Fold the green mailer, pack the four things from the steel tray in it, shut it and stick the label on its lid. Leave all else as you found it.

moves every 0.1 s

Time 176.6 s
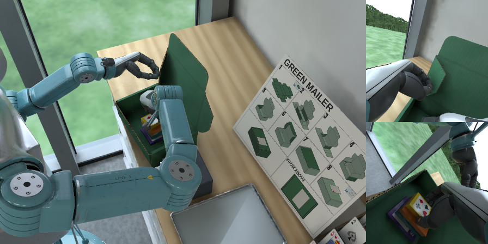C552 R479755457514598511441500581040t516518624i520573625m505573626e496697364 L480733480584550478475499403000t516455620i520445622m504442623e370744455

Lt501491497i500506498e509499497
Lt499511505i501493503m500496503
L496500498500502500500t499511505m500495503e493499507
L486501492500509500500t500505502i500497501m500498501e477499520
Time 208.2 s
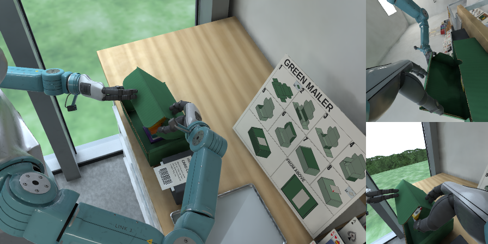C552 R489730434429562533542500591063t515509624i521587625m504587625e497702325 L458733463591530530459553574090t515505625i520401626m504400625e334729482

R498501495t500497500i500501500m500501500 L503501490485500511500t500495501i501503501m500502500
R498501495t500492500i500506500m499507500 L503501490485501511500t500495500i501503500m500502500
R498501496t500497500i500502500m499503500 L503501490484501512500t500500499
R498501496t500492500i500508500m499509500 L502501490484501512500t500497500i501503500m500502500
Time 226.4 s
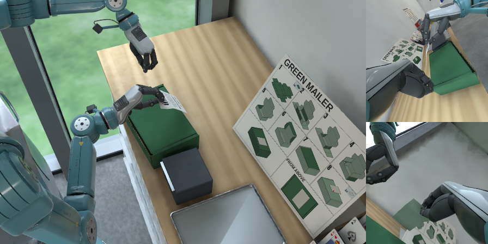C552 R482725449577550540544413524000t516540623i521551625m504551624e436727350 L470734490507600494426509566000t515458624i521450625m504451625e383682495

R498508496 L504502494499500499500
R496514492500499500500 L507504489498501498500
R496517492 L509505485497501497500
R496517494 L509505484498501497500
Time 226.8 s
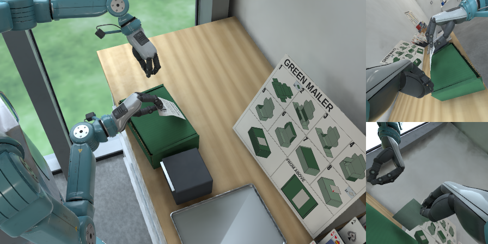C552 R480730446576550541544413524000t516540623i521551625m504551624e436728347 L473736485510599491427513567000t515458624i521450625m504451625e384684493

R494516498499500502500 L510505485498500497500
R490516500498500505500 L510505486498500497500
R489516500496500507500 L509505485497501497500
R490517499495500508500 L509505485497501498500e506503494
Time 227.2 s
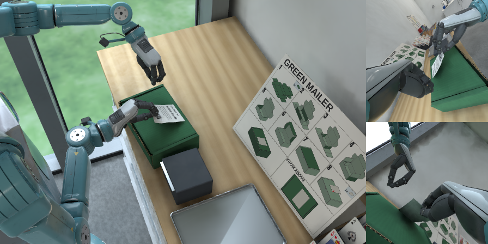C552 R476737445572557539550418527000t516540623i521551625m504551624e433728346 L477738479514598487428519567000t515458624i521450625m504451625e387686491

R492516498495500510500 L509505485498500498500e506502495
R494516497494500512500 L510504486498500497500
R496515498493500513500 L509505485498501497500
R498513499492500514500t499506498 L510506483497501497500
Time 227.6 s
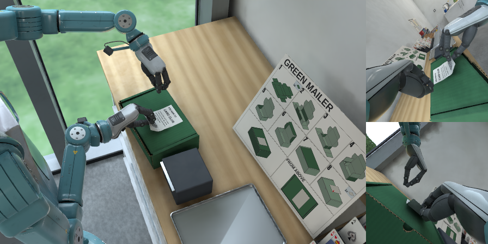C552 R474745444561572533564431534000t516540623i521551625m504551624e429729346 L482740472517597484429523567000t515458624i521450625m504451625e389688488

R498508499495499509500 L514508475497501497500
L519510466497502496500
L520511464497502496500
L516512469497502497500
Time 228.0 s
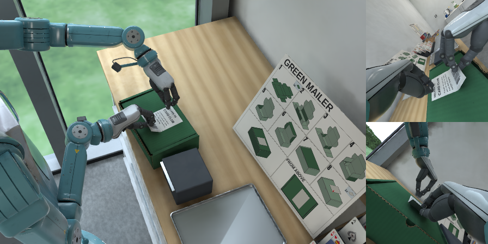C552 R473746444557576531567435537000t516539623i521551625m504551624e428729346 L489745459521595479432530567000t515458624i521450625m504451625e395692480

L509513482
L504514493
L501509499
hold
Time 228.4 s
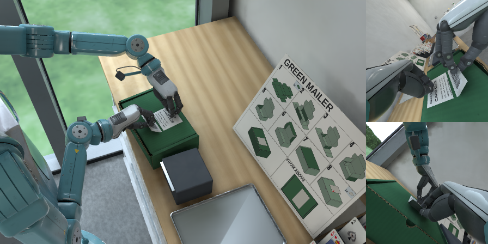C552 R473746444557576531567435537000t515539623i521551625m504551624e428729346 L491748455522595478433531567000t515457623i521449625m504451625e399694475

hold
R502498500499499508500t500504499i500498499m500499499e504500500
R505496501498497516500t501500500i500499500m500499500
R505495501498495519500t500499500i500501500m500501500e518499500
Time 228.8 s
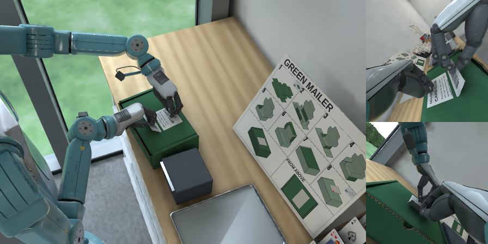C552 R474746444544584531574446540000t516539624i521551625m504552625e430728346 L491748455522595478433531567000t515457623i521449625m504451625e399694475

R504496500498495519500e530497500
R502497500497497519500i500501500e535494503
R500497500496498520500e532493506
R499498500496498520500t499495500i500506500m500506500e526493507
